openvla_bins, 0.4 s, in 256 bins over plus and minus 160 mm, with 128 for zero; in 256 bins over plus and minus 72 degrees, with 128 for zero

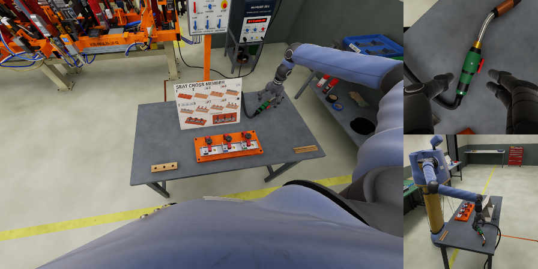R 468 -232 1045, 1 50 86, 86 44 -27, 72, tips 0 -48 177, 15 47 178, -15 47 178. Base. Head -8 58. Camera 844, 0 -52 -85

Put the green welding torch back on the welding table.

128 105 91 128 128 128 121 128 128 128 128 128 128 128 128 128 128 128 128 128 128
